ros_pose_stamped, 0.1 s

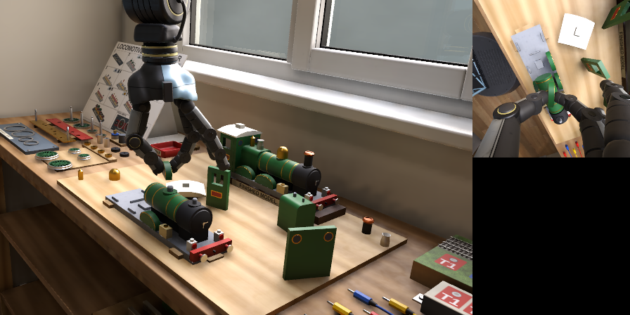R 538 -5 132, 7 -2 -100, 98 -18 8, 5, tips 0 -16 175, 30 98 175, 0 13 177, -30 98 175. Camera 260 -745 397, 47 83 -30, 88 -47 7
pose: {position: {x: 0.5378, y: -0.0046, z: 0.1316}, orientation: {x: 0.767, y: 0.640, z: 0.021, w: 0.032}}
gripper: {position: 0.0055}
thumb: {thumb_x: 0.0000, thumb_y: -0.0160, thumb_z: 0.1752}
index: {index_x: 0.0303, index_y: 0.0983, index_z: 0.1750}
middle: {middle_x: 0.0000, middle_y: 0.0127, middle_z: 0.1772}
ring: {ring_x: -0.0303, ring_y: 0.0979, ring_z: 0.1753}

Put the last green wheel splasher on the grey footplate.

pose: {position: {x: 0.4981, y: 0.0255, z: 0.1125}, orientation: {x: 0.658, y: 0.752, z: 0.024, w: 0.025}}
gripper: {position: 0.0000}
thumb: {thumb_x: 0.0000, thumb_y: -0.0070, thumb_z: 0.1712}
index: {index_x: 0.0303, index_y: 0.0960, index_z: 0.1761}
middle: {middle_x: 0.0000, middle_y: -0.0023, middle_z: 0.1712}
ring: {ring_x: -0.0303, ring_y: 0.0959, ring_z: 0.1762}
